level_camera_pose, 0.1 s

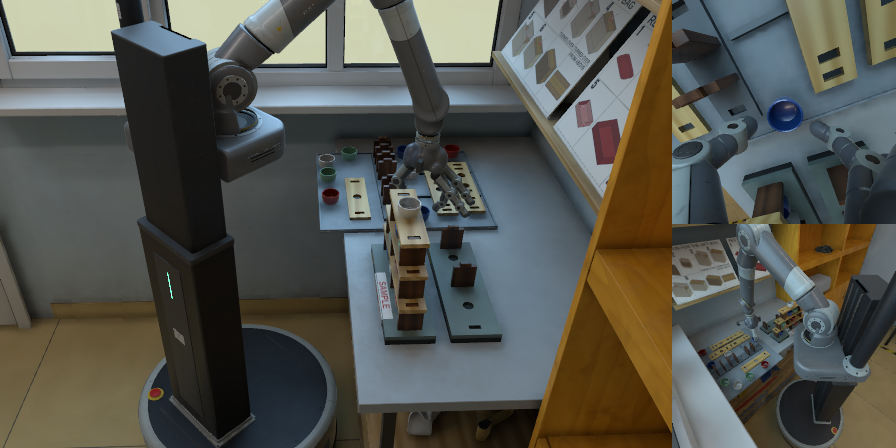R 238 940 1439, 0 100 0, 93 0 -38, 63, tips 0 -44 175, 30 124 157, 0 42 178, -30 124 157. Base. Camera 1015, 1 58 82, 100 -1 0
R560735610500600500593500462063t500500500i500500500m500500500r500500500 B500500500

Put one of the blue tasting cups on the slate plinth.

R560736610500600500593500462062i500499500
